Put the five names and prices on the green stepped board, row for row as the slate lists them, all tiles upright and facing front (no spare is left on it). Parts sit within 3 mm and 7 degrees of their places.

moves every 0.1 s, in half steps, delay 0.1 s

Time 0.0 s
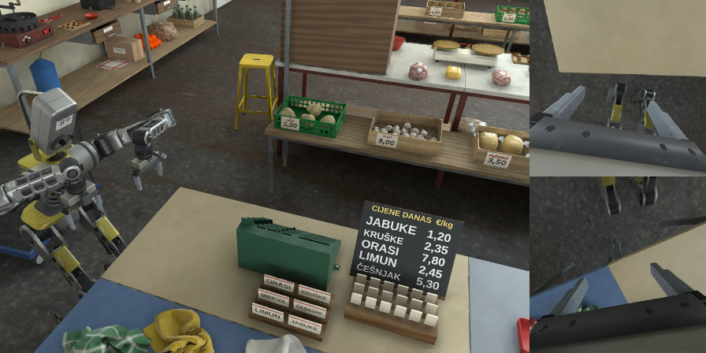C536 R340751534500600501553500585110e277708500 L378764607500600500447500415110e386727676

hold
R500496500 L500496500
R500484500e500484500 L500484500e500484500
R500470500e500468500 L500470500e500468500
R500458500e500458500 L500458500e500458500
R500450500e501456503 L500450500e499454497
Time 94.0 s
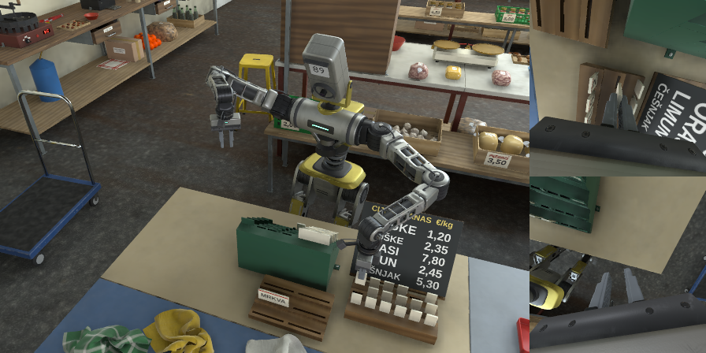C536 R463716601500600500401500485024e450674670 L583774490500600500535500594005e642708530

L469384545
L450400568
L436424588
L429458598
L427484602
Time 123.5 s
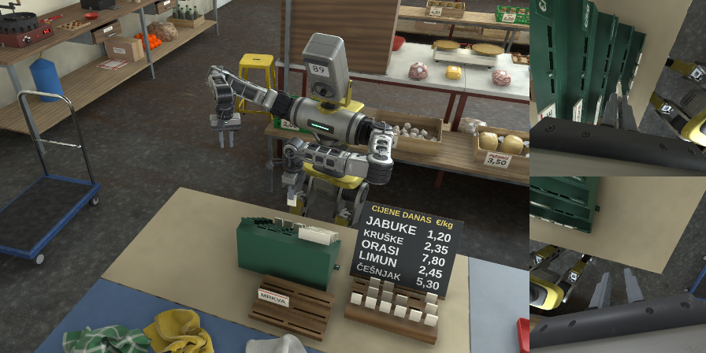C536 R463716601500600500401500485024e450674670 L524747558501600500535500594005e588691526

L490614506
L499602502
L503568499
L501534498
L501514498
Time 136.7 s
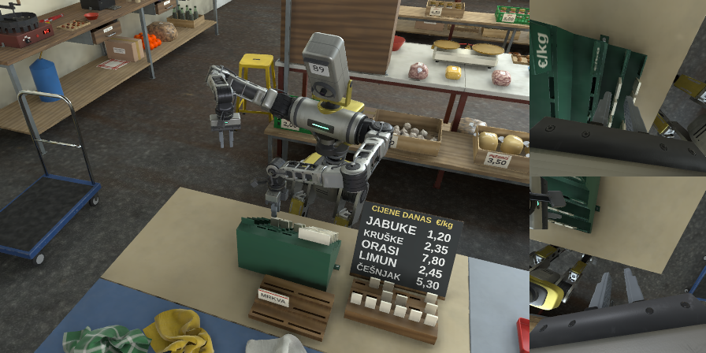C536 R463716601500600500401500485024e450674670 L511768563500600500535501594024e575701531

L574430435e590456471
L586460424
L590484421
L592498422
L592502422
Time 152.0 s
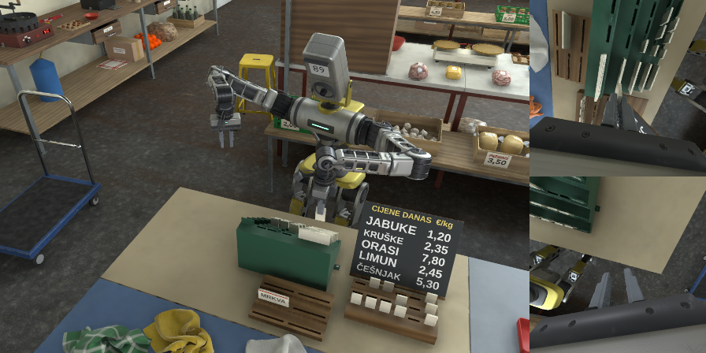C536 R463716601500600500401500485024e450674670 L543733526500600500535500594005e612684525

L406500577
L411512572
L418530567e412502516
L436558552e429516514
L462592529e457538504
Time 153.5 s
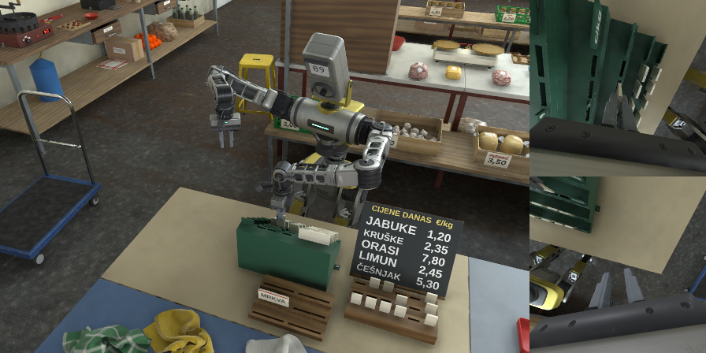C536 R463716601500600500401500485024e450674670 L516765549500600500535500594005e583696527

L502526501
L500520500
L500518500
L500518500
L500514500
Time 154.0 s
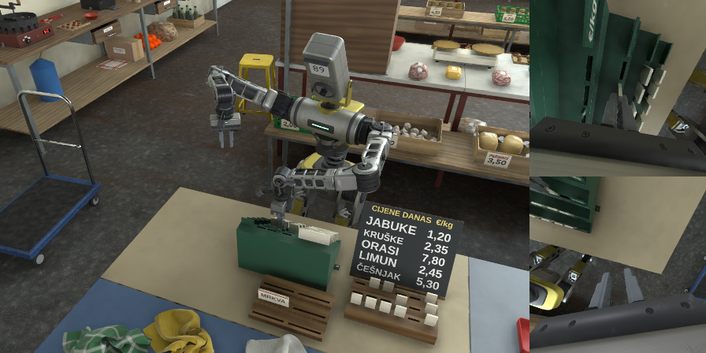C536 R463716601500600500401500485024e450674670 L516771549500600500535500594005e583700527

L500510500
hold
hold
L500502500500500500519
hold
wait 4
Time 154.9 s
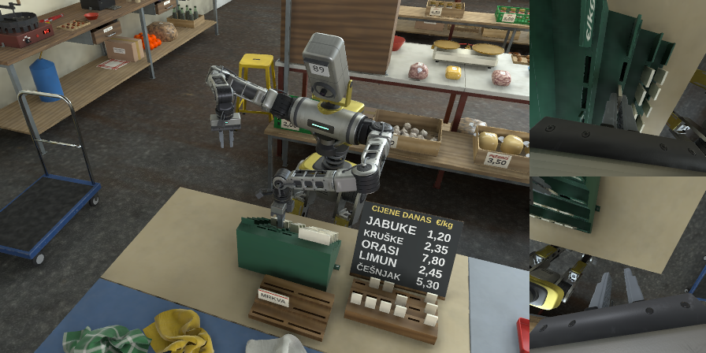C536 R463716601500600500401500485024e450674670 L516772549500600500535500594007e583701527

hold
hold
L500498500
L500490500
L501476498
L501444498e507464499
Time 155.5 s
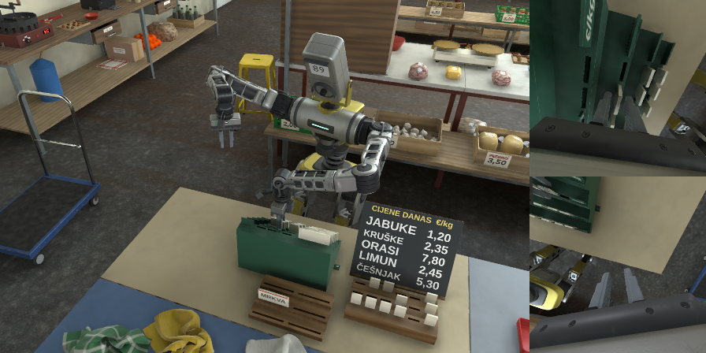C536 R463716601500600500401500485024e450674670 L516771549500600500535500594024e583700527

L505412496
L518392483
L535388464
L554404443
L570430429e583470490
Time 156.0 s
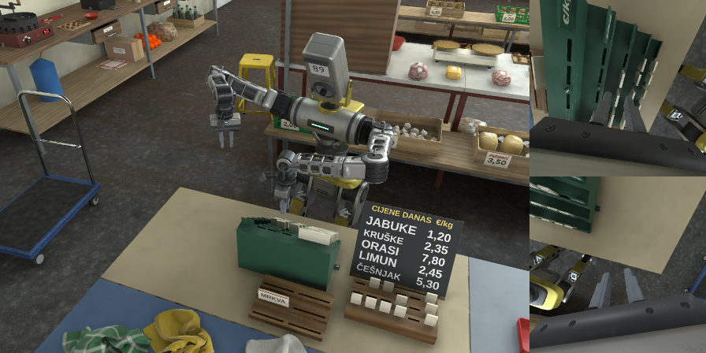C536 R463716601500600500401500485024e450674670 L521746543500600500535500594024e594687526

L578462422e584488491
L579488417e583504493
L579500417e579510497
L579500417e574510501
L578500419e568510505
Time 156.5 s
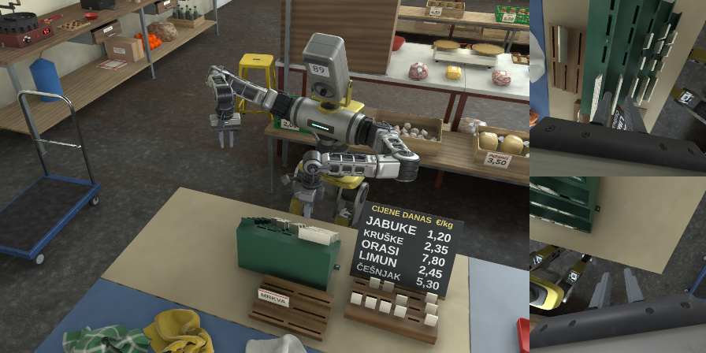C536 R463716601500600500401500485024e450674670 L540739523500600500535500594024e612686524

L578502419
L579512417
L580526418
L579558420
L578590419e537536507
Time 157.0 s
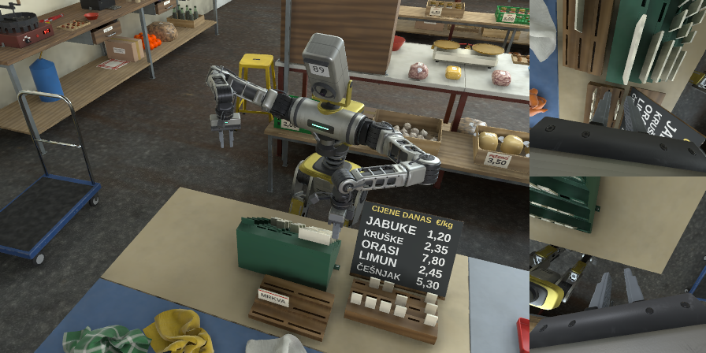C536 R463716601500600500401500485024e450674670 L562741501500600500535500594024e629691526

L578612419e527538505
L578620419e516536504
L572614425
L563598434
L541568454
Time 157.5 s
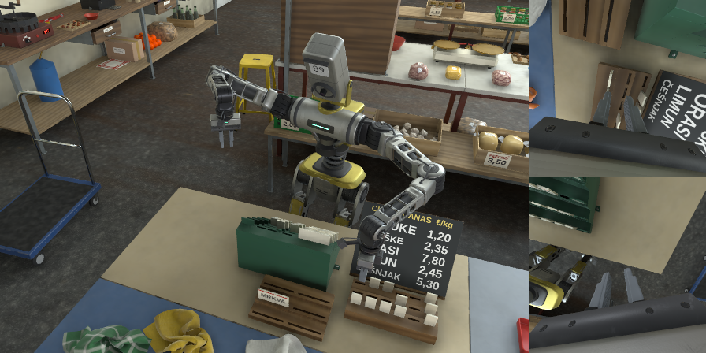C536 R463716601500600500401500485024e450674670 L585773478500600501535499594024e635704527

L520536475
L505512491
hold
hold
L498500499
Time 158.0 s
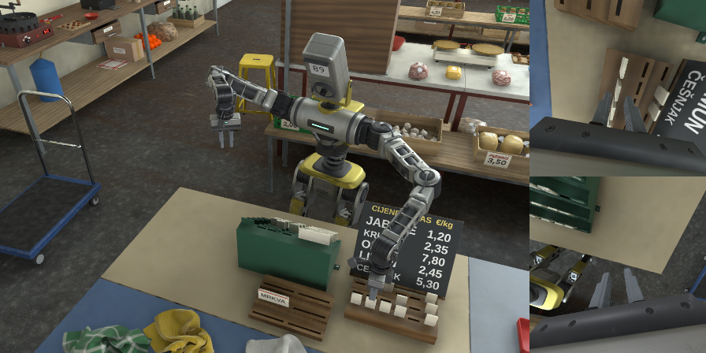C536 R463716601500600500401500485024e450674670 L589780473500600500535500594024e634706526

L498504499
L497518501
L499534502
L500540500
L500536500
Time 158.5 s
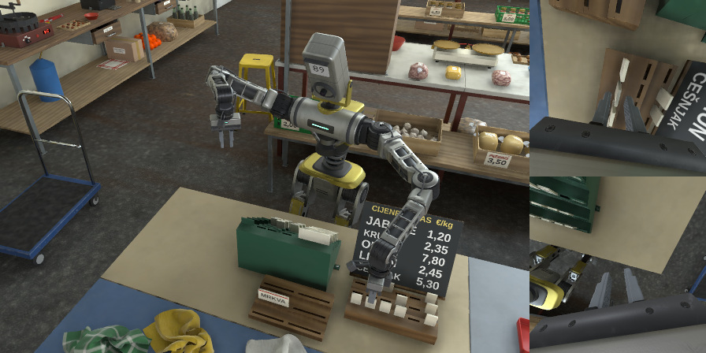C536 R463716601500600500401500485024e450674670 L589786473500600500535500594024e632708526

L498522499
L500512500498500499476
hold
hold
hold
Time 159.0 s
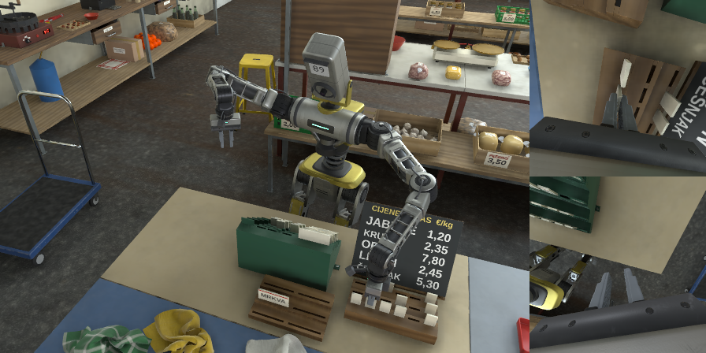C536 R463716601500600500401500485024e450674670 L589789473500600499535500594005e631710526

hold
L500498500
L500496500
L500488500
L500474500
L500444500
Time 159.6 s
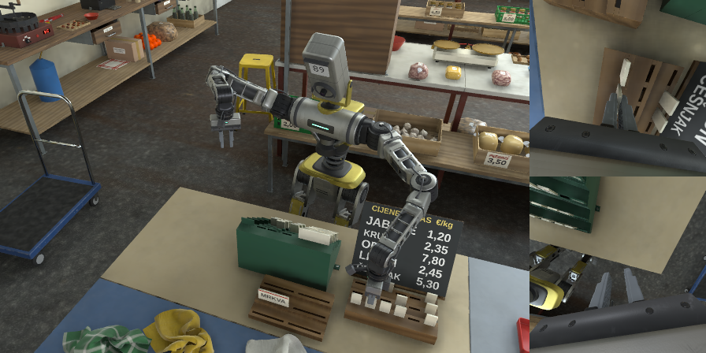C536 R463716601500600500401500485024e450674670 L589787473500600499535500594005e632709526

L500412500e515462501
L499390502502500501500e515454506
L494380506e512456504
L479378518e505460503
L461380538e499458502
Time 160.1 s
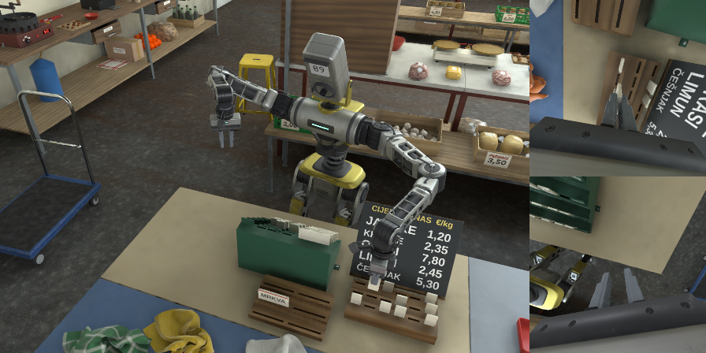C536 R463716601500600500401500485024e450674670 L588760474500600500535500594005e636700527

L438384560e492454502
L421394575
L412424582
L409456585
L409482585
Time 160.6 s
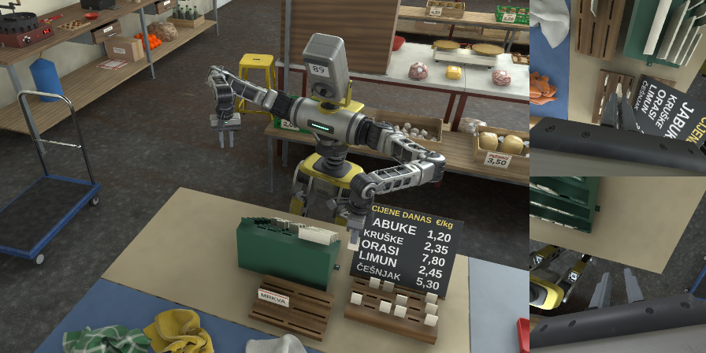C536 R463716601500600500401500485024e450674670 L566733494500600500535500594005e630688527

L409494585e450482491
L411500586
L411500586
L411502586
L409502585e420484500
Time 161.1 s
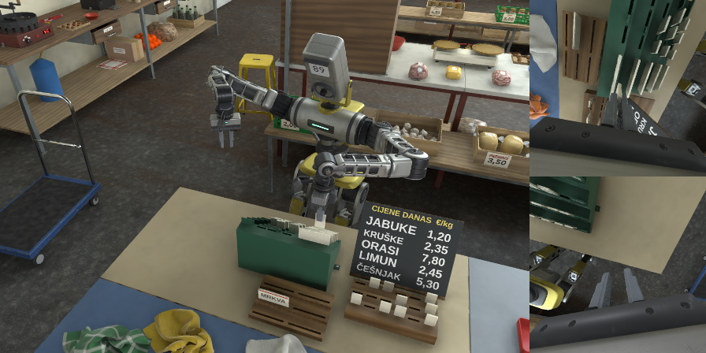C536 R463716601500600500401500485024e450674670 L544733516500600500535500594005e617685525

L409500585e415482506
L412500584e412486512
L412500584e408490519
L412504582e407492525
L417520578
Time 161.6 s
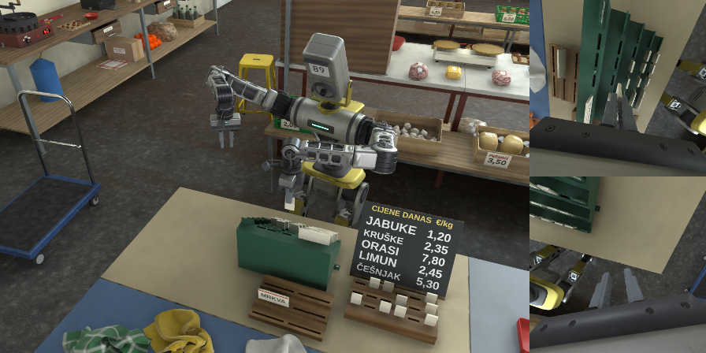C536 R463716601500600500401500485024e450674670 L520733539500600500535500594005e593681527

L428542570
L450576546
L474602522e469546504
L492610507e486548497
L499598502
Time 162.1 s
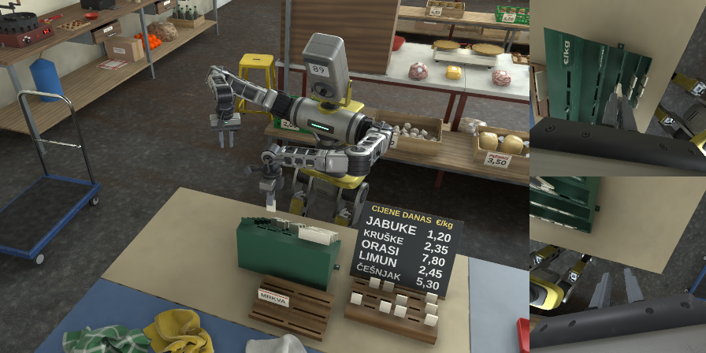C536 R463716601500600500401500485024e450674670 L506751552500600500535500594005e575688532

L500568500
L500536500
L500512500
hold
hold
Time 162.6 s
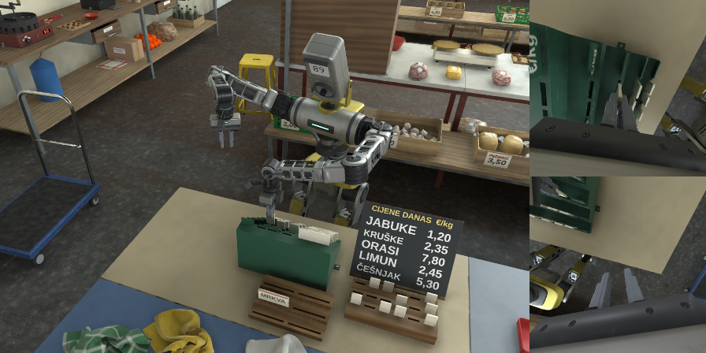C536 R463716601500600500401500485024e450674670 L506764552500600500535500594005e574696532

L502514501
L502526501498500499500
L502526501
L500518500
L498518499
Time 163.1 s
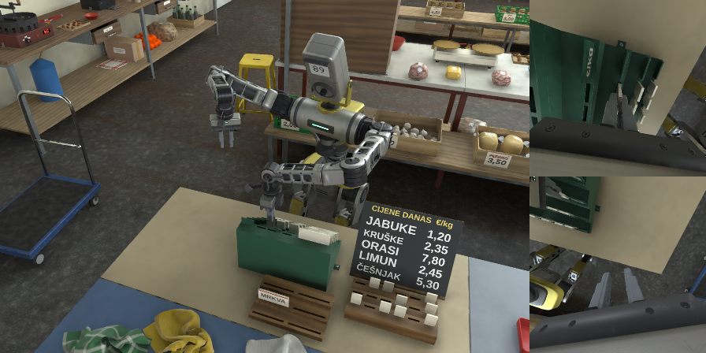C536 R463716601500600500401500485024e450674670 L506769553500600499535501594005e573698532

L500522500
L500526500
L501528498
L501530498502500501500
hold
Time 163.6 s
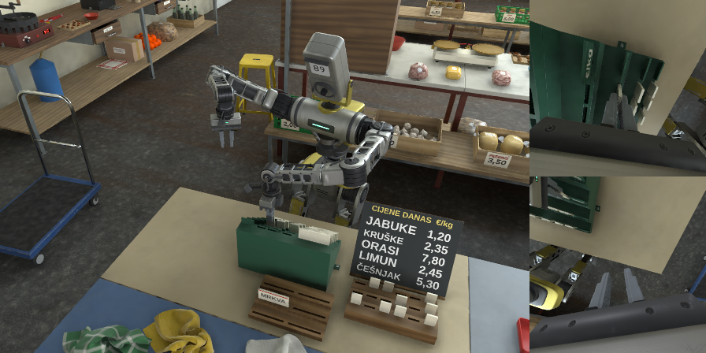C536 R463716601500600500401500485024e450674670 L506772553500600499535501594005e573700532

hold
L503502499
L503502499498500499519
hold
hold
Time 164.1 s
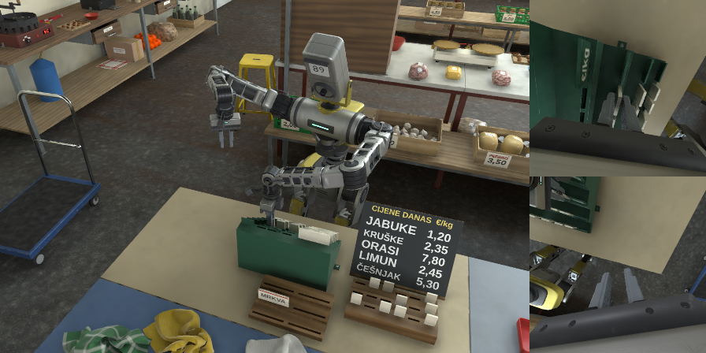C536 R463716601500600500401500485024e450674670 L506773552499600499535501594024e573700532

hold
L500498500
L500488500
L500474500
L500444500e504464500
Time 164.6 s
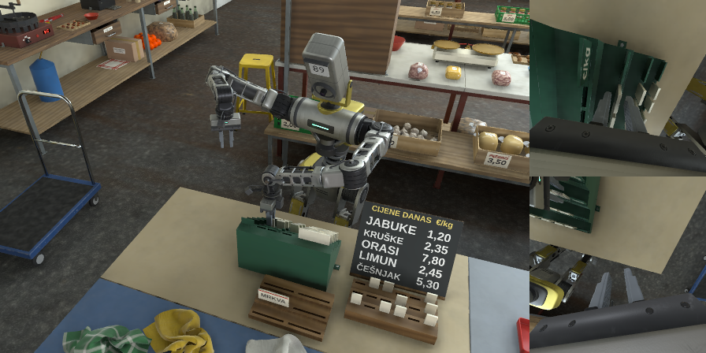C536 R463716601500600500401500485024e450674670 L506771553500600499535501594024e573700532

L505420496e513452498
L524420486e531458489
L546436473e553464481
L573462457e579478472
L595486447e601492468
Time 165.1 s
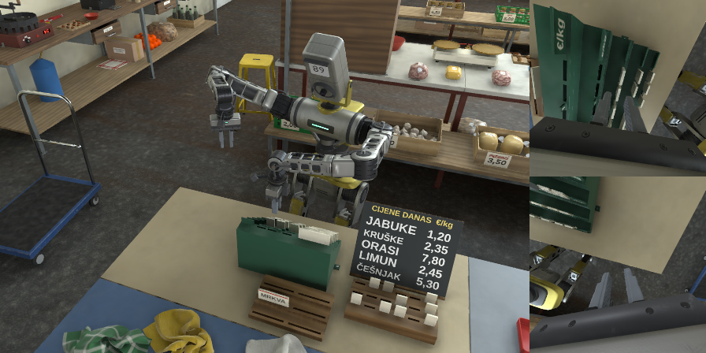C536 R463716601500600500401500485024e450674670 L516752547499600499535502594024e585689528

L605500441e610498473
L606502439
L606500439501500498500
L606500439
L606500439
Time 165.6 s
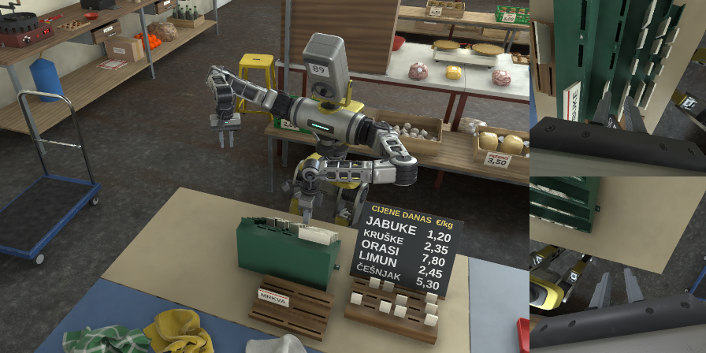C536 R463716601500600500401500485024e450674670 L541752532499600499535501594024e610690523

L606502439e606508518
L606502439e598510525
L606506439e597516532
L606526439e586522535
L606554439e576528536
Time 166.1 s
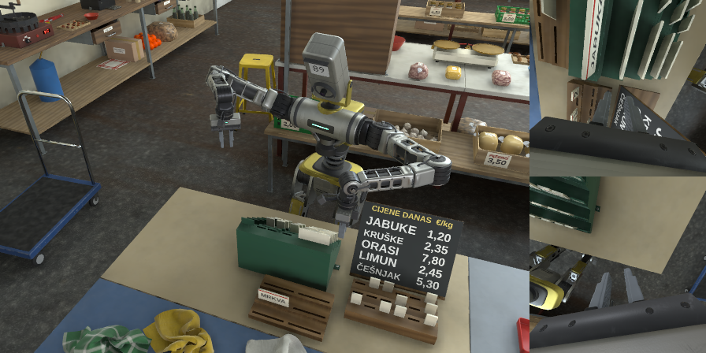C536 R463716601500600500401500485024e450674670 L573755513499600499535501594024e643695531

L604586438
L599608442
L582610453
L559598466500500500500
L531568480
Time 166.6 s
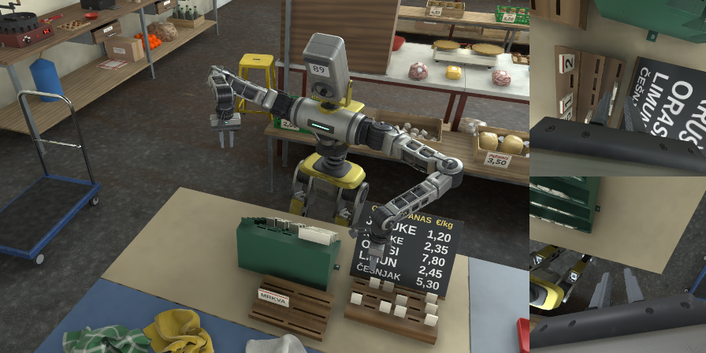C536 R463716601500600500401500485024e450674670 L597781500500600500535500594024e654703537

L511536492
L501514498
hold
hold
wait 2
L498516499
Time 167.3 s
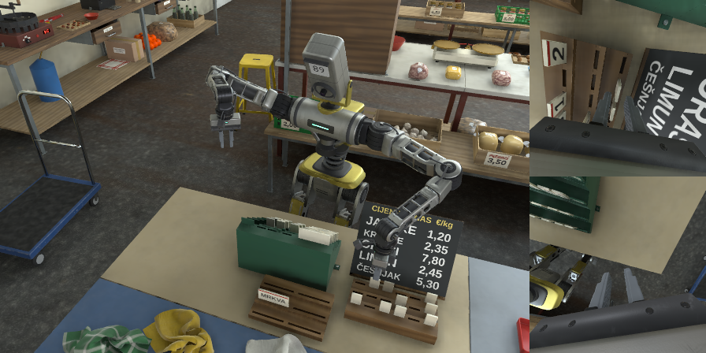C536 R463716601500600500401500485024e450674670 L599786499500600500535500594024e654704537

L498534499
L500542500
L500536500e487504491
L502524501
L500510500500500500476
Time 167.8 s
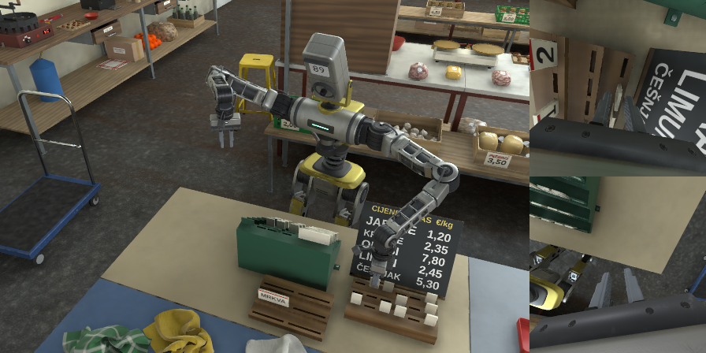C536 R463716601500600500401500485024e450674670 L599794499500600500535500594024e651706535

hold
L500502500
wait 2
L500500500
L500496500
L500488500
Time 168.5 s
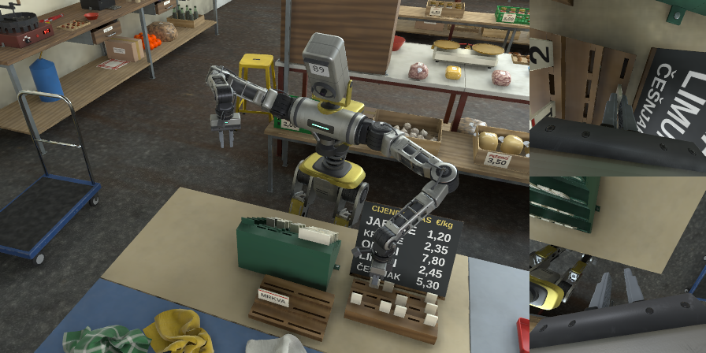C536 R463716601500600500401500485024e450674670 L598795499500600500535500594005e651706535

L500474500
L500444500
L498412499
L499390502
L494382503
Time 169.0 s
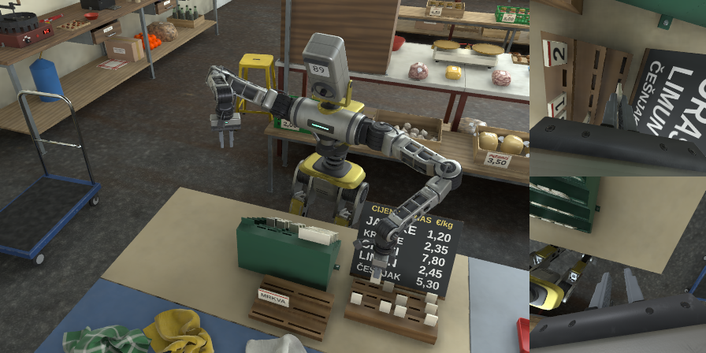C536 R463716601500600500401500485024e450674670 L598780498500600500535500594005e656702538

L474378511
L449378523e482468488
L419380536e458456473
L398388545
L389414549
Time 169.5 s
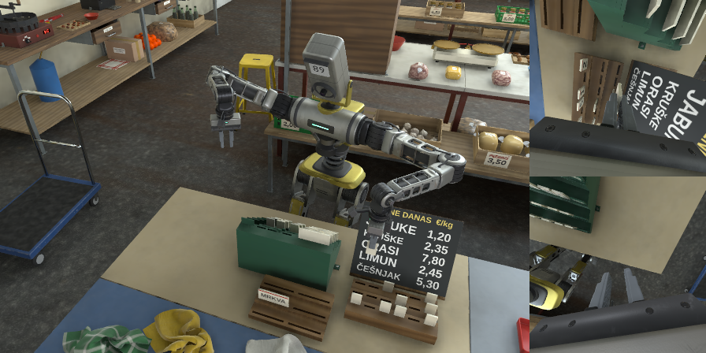C536 R463716601500600500401500485024e450674670 L585747505500600500535500594005e648693534

L386444552
L386472552
L387492550
L387500550e402476479
L387502550e396476487
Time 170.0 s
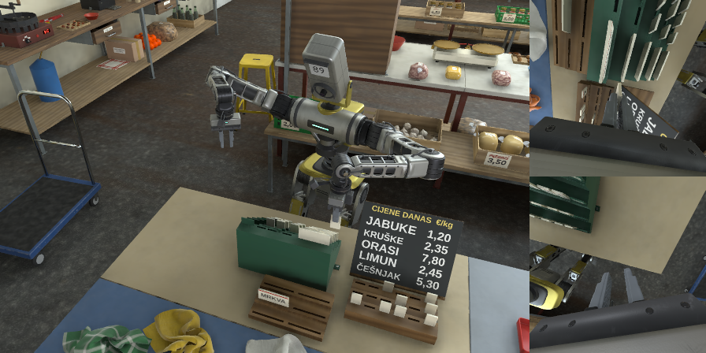C536 R463716601500600500401500485024e450674670 L554736519501600500535500594005e623685526

L388500551e392482494
L392504549e395492500
L413518539e414504504
L437540528e436514504
L466564513e466524500
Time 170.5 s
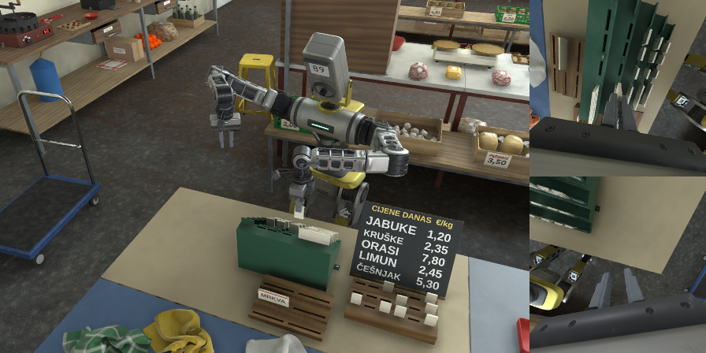C536 R463716601500600500401500485024e450674670 L529738531501600500535500594005e600683525

L488578505
L500562500
L501536498
L500514500
L500504500
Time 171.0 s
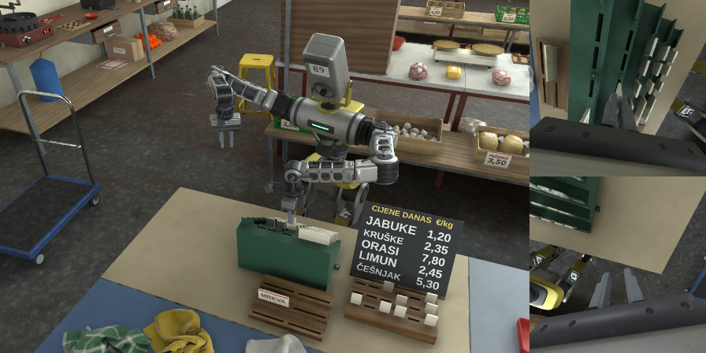C536 R463716601500600500401500485024e450674670 L524754532500600500535500594005e595690525

hold
hold
L502512501
L500524500
L500526500
L500520500
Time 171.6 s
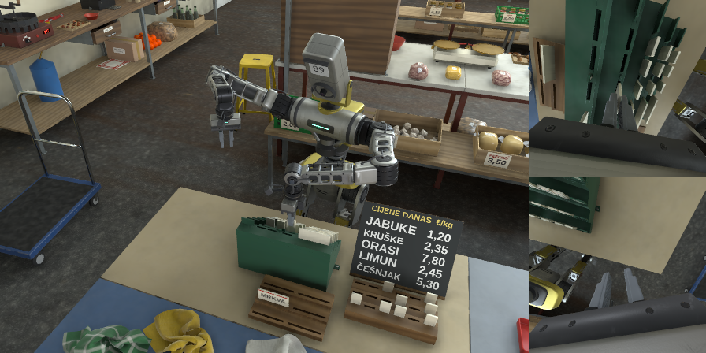C536 R463716601500600500401500485024e450674670 L524757532500600500535500594005e595692525

L500518500
L500518500
L500514500
L500510500
hold
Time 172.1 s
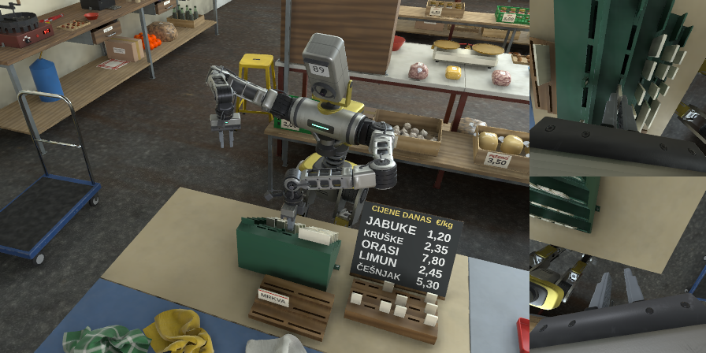C536 R463716601500600500401500485024e450674670 L524761532500600500535500594005e595694524

hold
hold
L500504500500500500519
hold
L500502500
hold
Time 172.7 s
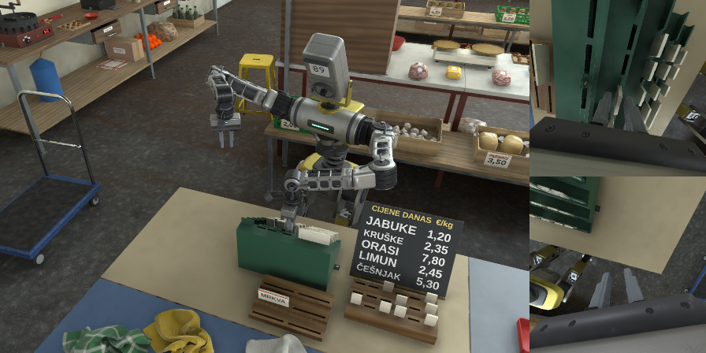C536 R463716601500600500401500485024e450674670 L524762532500600500535500594024e595694524

L500492500
L500482500
L501462498
L503436499e507464504
L514430494e519460503
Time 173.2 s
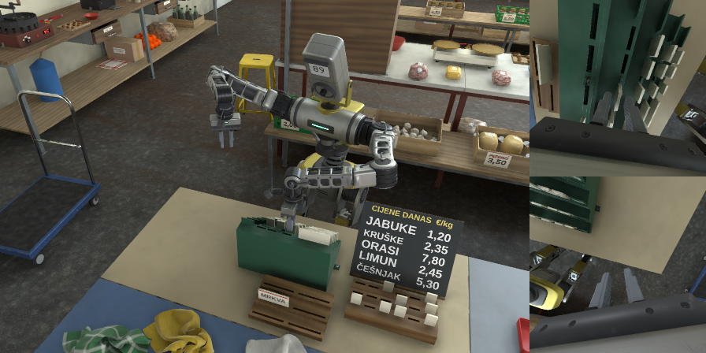C536 R463716601500600500401500485024e450674670 L524756532500600500535500594024e596690525

L537448486
L565472472
L593490459
L609498454
L616500453e612508511
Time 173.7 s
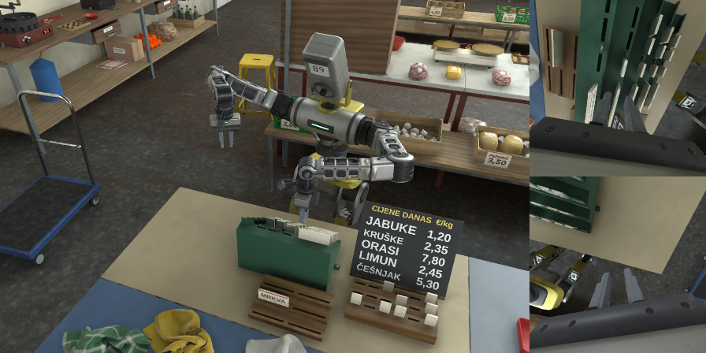C536 R463716601500600500401500485024e450674670 L541746525500600500535500594024e616688524

L614500452e608508519
L614500452e604514526
L617502452e600520533
L615500451e595522540
L614500452e582522542
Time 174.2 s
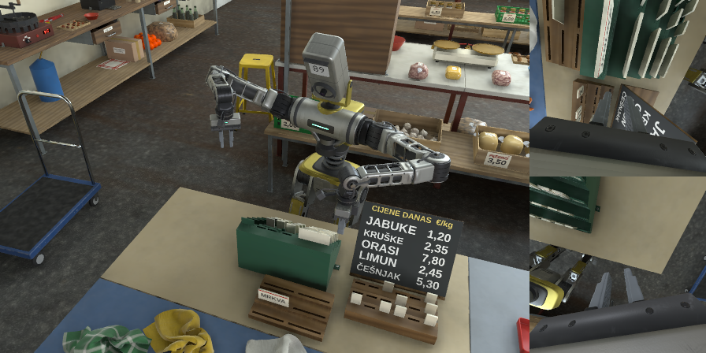C536 R463716601500600500401500485024e450674670 L572746512499600500535500594024e645693532

L614500452e574522544
L614504452e563524543
L614512452e555520546
L614536452
L612568452
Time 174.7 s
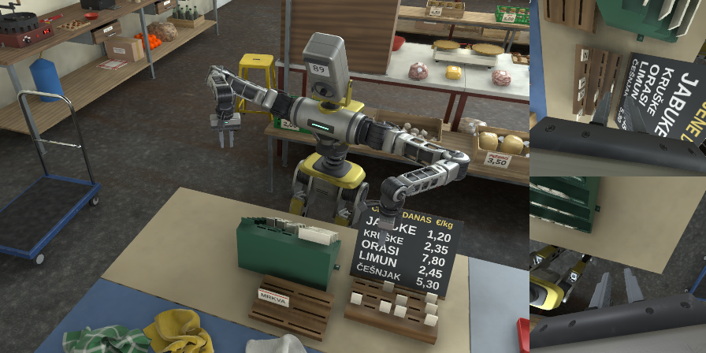C536 R463716601500600500401500485024e450674670 L604748499499600500535500594024e662699544

L614596452
L615614451
L610616452
L602610458
L579586468
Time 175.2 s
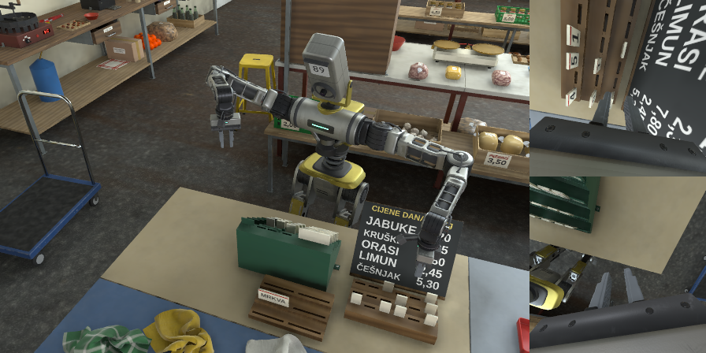C536 R463716601500600500401500485024e450674670 L634776486500600501535500594024e666703548

L545552479
L517522489
L505508496
hold
hold
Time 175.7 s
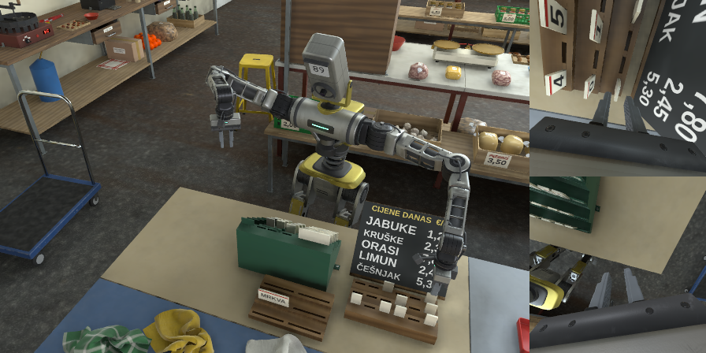C536 R463716601500600500401500485024e450674670 L644786482500600500535500594024e664704546

hold
hold
L500518500
L498536499
L499540497
L501534498
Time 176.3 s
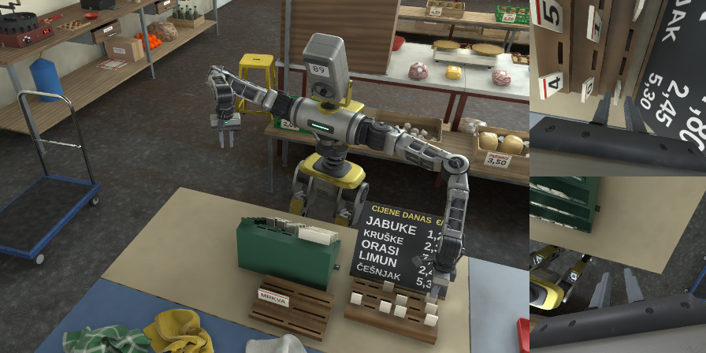C536 R463716601500600500401500485024e450674670 L643791482500600500535500594024e662705544

L500524500
L499512502500500500476
L500504500
L500502500
hold
